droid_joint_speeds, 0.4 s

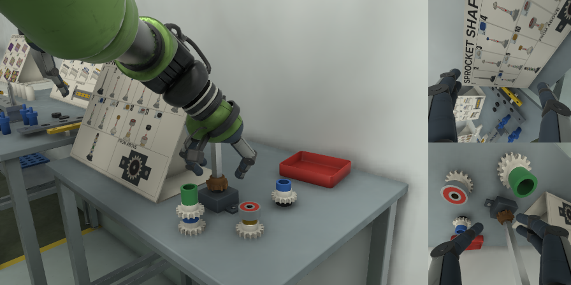R joints -22 -33 108 -44 -63 -51, 328 -191 97, 44 20 -87, -21 97 11, 56, tips 0 -37 145, 12 36 147, -12 36 146. L joints 0 -24 132 0 -104 0, 402 220 263, 69 0 -72, -72 0 -69, 126, tips 0 75 145, 12 -74 147, -12 -74 147. Torso joints 821. Base. Camera -205 -493 350, 82 48 -32, 49 -87 -4

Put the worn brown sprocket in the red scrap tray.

[0.05, 0.27, -0.39, -0.04, 0.16, 0.02, 0.55, 0.000, 0.000, 0.000, 0.000, 0.000, 0.000, 0.000, 0.000, 0.000, -0.01, 0.00, 0.00, 0.00, 0.00, 0.01, 0.00, 0.000, 0.000, 0.000, 0.000, 0.000, 0.000, 0.000, 0.000, 0.000, 0.000, 0.000, 0.000, 0.000]
